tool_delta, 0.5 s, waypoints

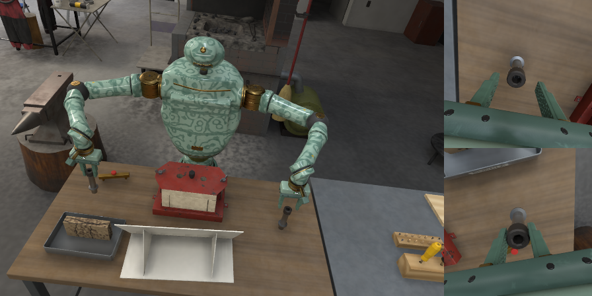R -456 945 920, 0 100 0, -100 0 6, 33. L 380 955 825, 1 100 0, -100 1 5, 62. Base. Camera 1108, 7 63 77, 99 -10 0

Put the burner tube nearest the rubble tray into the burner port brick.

R479343379500500500490 L500500500500500500501 B500500500
